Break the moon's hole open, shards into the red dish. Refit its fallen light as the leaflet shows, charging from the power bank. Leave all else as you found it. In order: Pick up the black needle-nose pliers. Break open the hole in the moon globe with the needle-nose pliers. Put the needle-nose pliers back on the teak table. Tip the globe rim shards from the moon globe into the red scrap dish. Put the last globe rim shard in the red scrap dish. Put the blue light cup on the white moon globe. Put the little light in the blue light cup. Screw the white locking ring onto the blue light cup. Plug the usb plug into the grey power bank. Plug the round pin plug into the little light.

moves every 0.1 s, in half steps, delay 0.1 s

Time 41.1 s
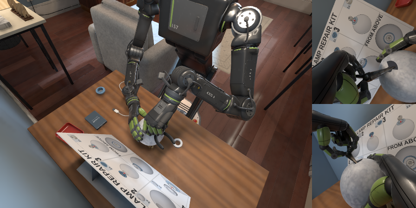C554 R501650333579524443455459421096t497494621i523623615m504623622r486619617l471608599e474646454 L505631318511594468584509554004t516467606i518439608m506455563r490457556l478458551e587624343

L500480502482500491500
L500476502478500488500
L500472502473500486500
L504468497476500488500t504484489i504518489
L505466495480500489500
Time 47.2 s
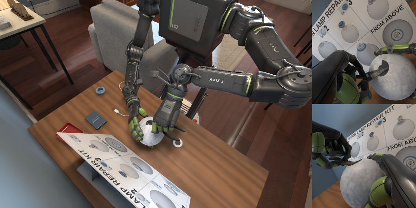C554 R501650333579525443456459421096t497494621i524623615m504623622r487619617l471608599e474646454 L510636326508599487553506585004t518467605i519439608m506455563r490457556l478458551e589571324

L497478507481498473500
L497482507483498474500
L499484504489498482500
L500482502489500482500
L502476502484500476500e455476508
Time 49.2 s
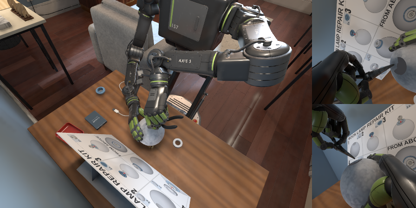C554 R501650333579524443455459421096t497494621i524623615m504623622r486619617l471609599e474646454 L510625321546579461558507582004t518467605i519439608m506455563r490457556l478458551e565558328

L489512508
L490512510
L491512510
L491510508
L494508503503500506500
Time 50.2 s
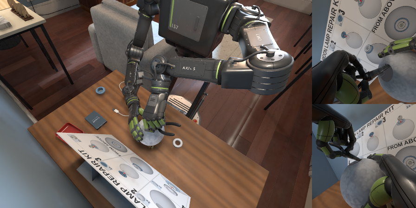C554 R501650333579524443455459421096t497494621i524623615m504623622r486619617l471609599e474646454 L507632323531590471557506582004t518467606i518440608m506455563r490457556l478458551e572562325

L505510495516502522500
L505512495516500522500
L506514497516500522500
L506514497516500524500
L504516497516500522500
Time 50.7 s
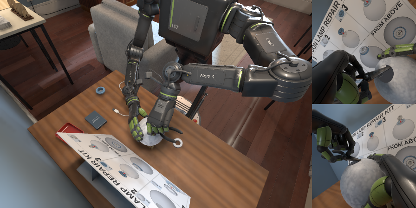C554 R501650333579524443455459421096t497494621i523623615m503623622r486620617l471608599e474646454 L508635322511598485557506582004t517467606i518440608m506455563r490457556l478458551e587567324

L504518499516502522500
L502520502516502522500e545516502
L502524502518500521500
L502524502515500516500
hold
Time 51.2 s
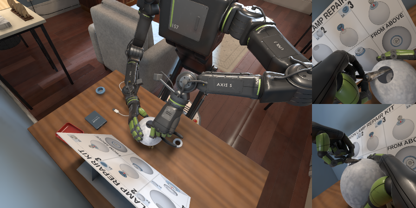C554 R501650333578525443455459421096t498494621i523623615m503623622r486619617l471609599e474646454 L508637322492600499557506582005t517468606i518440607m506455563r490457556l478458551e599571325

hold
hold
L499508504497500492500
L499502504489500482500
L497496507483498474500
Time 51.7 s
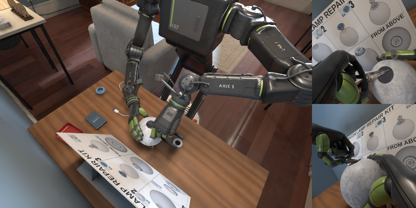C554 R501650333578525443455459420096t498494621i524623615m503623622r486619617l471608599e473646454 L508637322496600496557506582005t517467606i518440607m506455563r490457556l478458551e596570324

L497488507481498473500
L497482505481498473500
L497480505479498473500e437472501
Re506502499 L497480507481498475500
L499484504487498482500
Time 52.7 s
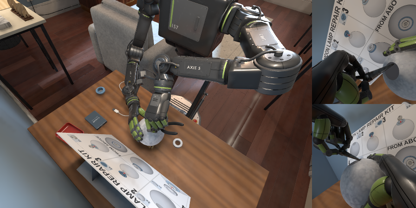C554 R501650333579524443455459421096t497494621i524623615m504623622r486619617l471608599e474646454 L510627321539586466558506581005t518468606i518440608m506455563r490457556l478458551e571559326

L510470498487500484500
L506480499492500489500
hold
L500496502
hold
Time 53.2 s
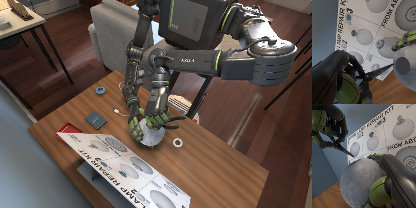C554 R501650333579524443455459421096t497494621i524623615m504623622r486619617l471608599e474646454 L511623320546579460558507581005t518468606i518440608m506455563r490457556l478458551e567556327

hold
L511490494
L526482483502500502500
L545482476505500505500
L560488473508502511500
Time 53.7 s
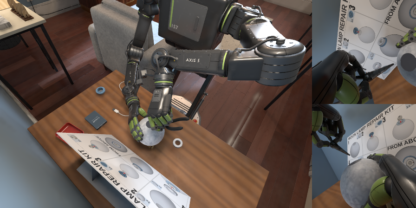C554 R501650333579524443455459421096t497494621i524623615m504623622r486619617l471608599e474646454 L516620317545581462558507581005t518468606i518440608m506455563r490457556l478458551e575555326

L571508478516504520500e617506494
L572528484522504525500
L571538490525504528500
L572540492525504528500
L572540492523504529500
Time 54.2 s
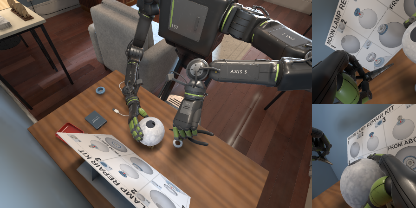C554 R501650333578524443455459421096t497494621i524623615m504623622r486619617l471608599e474646454 L534628313524595478560503580005t518468606i518440608m506455563r490457556l478458551e611562328

L570540492525504528500
L571540490525506528500
L571540490525506528500
L570540492523504529500
L568542492523504529500
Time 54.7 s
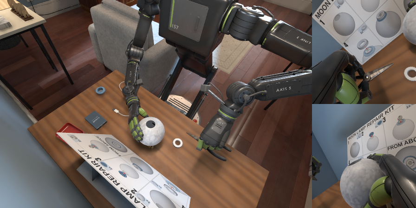C554 R501650333578525443455459421096t497494621i524623615m504623622r486619617l471609599e474646454 L552640311498600501563501578005t518468606i518440608m506455563r490457556l478458551e642572346

L561546492525504528500
L551552491523504527500
L537562494513502518500
L524572496
L510580498498500500500
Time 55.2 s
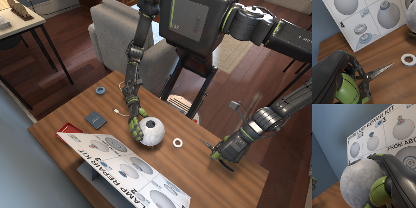C554 R501650333578525443455459421096t497494621i524623615m504623622r486619617l471608599e474646454 L564657310480596517565500576005t518468606i518440608m506455563r490457556l478458551e648574353

L502582500
L498566502
L498544502
L500528500
L500518500
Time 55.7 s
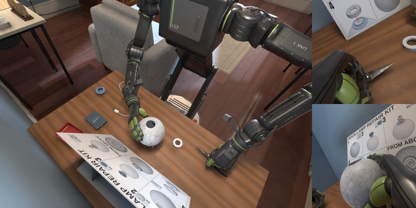C554 R501650333578524443455459421096t497494621i524623615m504623622r486619617l471608599e474646454 L564673310480596517565500576005t518468606i518440608m506455563r490457556l478458551e641577346

L500508500
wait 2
L500502502t500487494i503514491
Lt500496498i501505497
Lt500501500i500499500
Lt500504501i499497500
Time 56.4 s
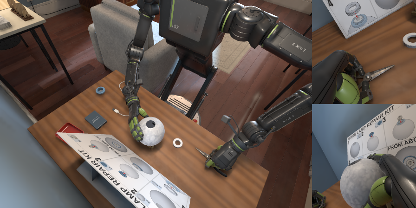C554 R501650333578524443455459421096t497494621i524623615m504623622r486619617l471608599e474646454 L564674310480597516565501576005t519468606i518440608m506455563r490457556l478458551e641578346

Lt499506501i499495500
Lt497514501i498485500m500501505r500502504l501502502
Lt496514501m500502507r500501503l500501503
Lt496515501i499492500m500501509r500502507l500502505
Lt497510500i500499500m500500506r500501504
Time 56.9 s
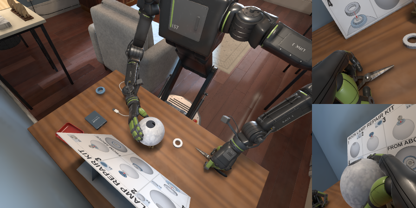C554 R501650333578524443455459421096t497494621i524623615m504623622r486619617l471608599e474646454 L564674310480597516565501576026t516482607i516425608m506457570r490459560l478460554e641577346

Lt498507499m500499504
Lr500500502l501500502
Lt500505498
Lt500504498m500500501r500500502
Lr500500502l500500502
Lt501503498r500500502
Lt501503498
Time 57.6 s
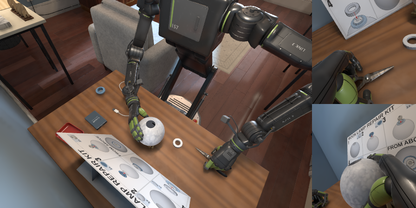C554 R501650333578524443455459421096t497494621i524623615m504623622r486619617l471608599e474646454 L564674310480597517565500576028t516484607i516425608m506456574r490460566l478461559e641577345

Lt501502498
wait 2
Lt501502499
Le505510507
hold
Le506512509
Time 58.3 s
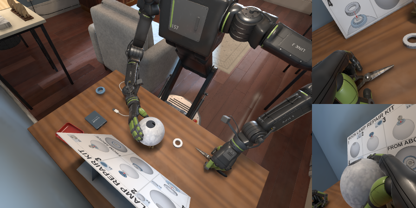C554 R501650333578524443455459421096t497494621i524623615m504623622r486620617l471609599e474647454 L564674310480597517565500576026t517482606i516425608m506456574r490460566l478461560e642579346

hold
L502502502e506510509
Lt500502499e506516511
hold
Le503508506
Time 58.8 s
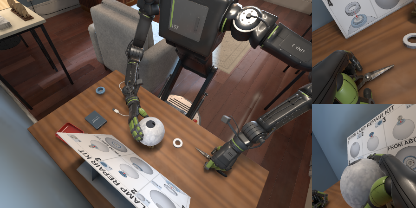C554 R501650333578524443455459421096t497494621i523623615m504623622r486619617l471608599e474646454 L564674310480596517565500576026t518482606i516425608m506456574r490460566l478461560e643581348

Lt499502499
Lt499501499e506514509
hold
L501502504500502498500t499501499e506514509
Lt498502499e506514509
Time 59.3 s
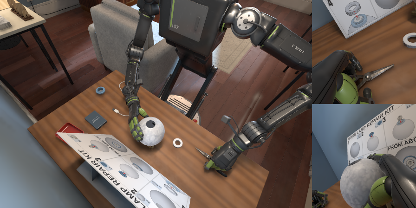C554 R501650333578524443455459421096t497494621i524623615m504623622r486619617l471608599e474646454 L564674310480597517565500576026t517482606i516425608m506456574r490460566l478461560e644584350

hold
Le503512508
Le506520513
Lt499501499e507522515
Le507522515
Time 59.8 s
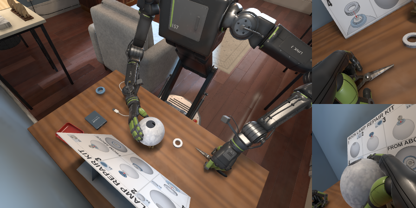C554 R501650333578524443455459421096t497494621i524623615m504623622r486619617l471608599e474646454 L564674310480597517565500576026t516482606i516425608m506456574r490460566l478461560e646588353

Le505526515
L498502502e505528517
Lt500501499e506534521
Le504540526
L499502504e503546530
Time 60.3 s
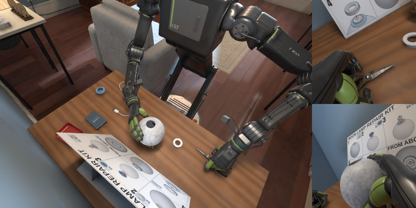C554 R501650333578524443455459421096t497494621i523623615m504623622r486619617l471609599e474646454 L564674310480597516565500576026t517482606i516426608m506456574r490460566l478461560e647595358

Le500554536
Le497562541
L499496504t501502500e496550533
L499482504e501518516
L496460503503500504500t500501500
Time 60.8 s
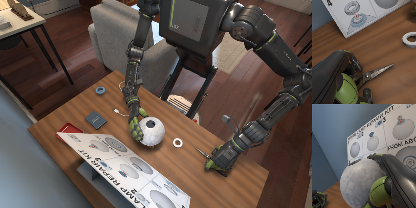C554 R501650333578524443455459421096t497494621i523623615m504623622r486619617l471608599e474646454 L565673310480597516565500576026t517482606i516426608m506456574r490460566l478461560e647607366

L498444500508500509500t500499500
L500432500513498518500
L502426500519496525500t500499500
L500424500521496529500t499499500
L494426501522496531500
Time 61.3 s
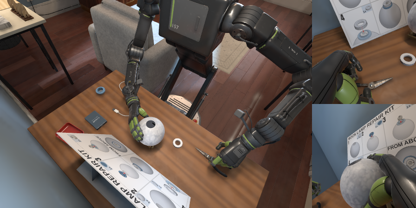C554 R501650333578524443455459421096t497494621i523623615m504623622r486619617l471608599e474646454 L564655310463589528562501578025t517481606i516426608m506456574r490460566l478461560e651598366

L486436502522496531500
L474444502522496533500
L462452502522496533500
L450462504523496530500
L440472504523494530500
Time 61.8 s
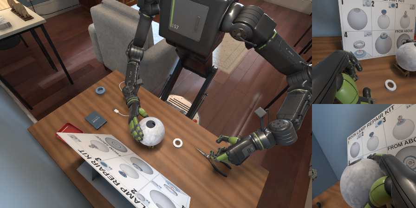C554 R501650333578524443455459421096t497494621i523623615m504623622r486619617l471608599e474646454 L556640311439567542558502581025t516481606i516426608m506456574r490460566l478461560e648606367

L434476505522494531500
L430478506522494531500
L430480506522494531500
L430480508521494529500
L432482508519494529500
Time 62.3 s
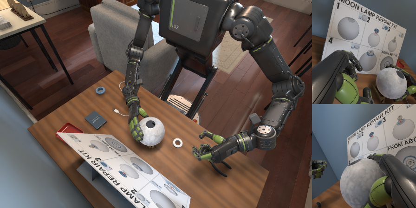C554 R501650333578524443455459421096t497494621i523623615m504623622r486619617l471608599e474646454 L536634312422538549554501584025t516481606i516426608m506456574r490460566l478461560e638619365

L442484506517496526500
L460488505513498518500
L476492504508498509500
L490496504503498504500
hold
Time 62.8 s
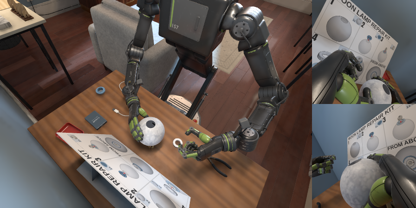C554 R501650333578524443455459421096t497494621i523623615m504623622r486619617l471608599e474646454 L526630313416521550552500586025t516481606i516426608m506456574r490460566l478461560e630626365

hold
R500490502
R498478502e470490501
R491466506498504500500e457486507
R480464516498508502500e459486519 L498496502
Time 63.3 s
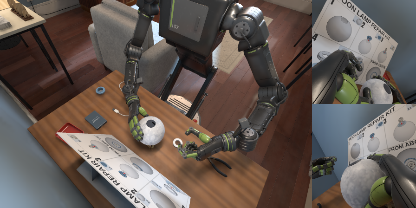C554 R500646333578525442454459421096t495494621i523623615m503623622r486620617l471608599e469645455 L526630313416521550551500586025t516481606i516426608m506456574r490460566l478461560e630626365

R457468534495518505500e469492544
R435472550493528509500e485500565
R425476558494532511500e498504573
R424476556491532510500e512504569
R424478556491532510500
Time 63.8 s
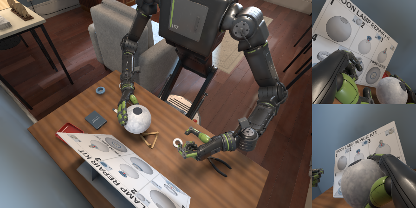C554 R483639344560527424441451436096t495494621i523623615m503623622r486620617l471608599e465644471 L526630313416521550551500586025t516481606i516426608m506456574r490460566l478461560e630626365

R424478554492532512500
R426478551492532512500
R427478549492532512500
R432480540492532514500
R438482531493528515500
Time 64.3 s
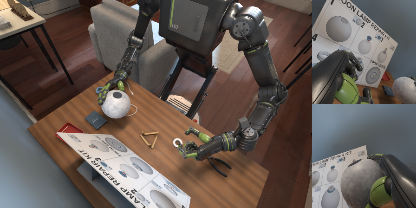C554 R462634356531526409431440460096t495494621i523623615m503623622r486620617l471608599e477646484 L526630313416521550551500586025t516481606i516426608m506456574r490460566l478461560e630626365

R444486518492524522500e591524474
R447490509493520528500e597522451
R451494500495518531500e585516437
R454492494495518531500e565508432
R456494491495518531500e544504436
